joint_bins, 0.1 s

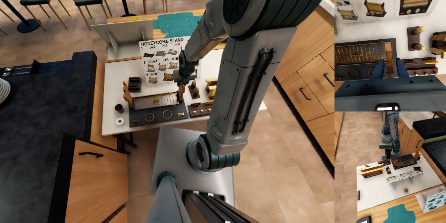R joints -16 21 5 131 -6 20 8, 438 136 992, 14 4 -99, 30 -95 0, 30. Torso joints 610. Base. Head 8 66. Camera -17 158 1598, 40 6 -91, 14 -99 0

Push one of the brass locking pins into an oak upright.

129 123 129 128 129 133 127 69 128 128 128 128 128 128
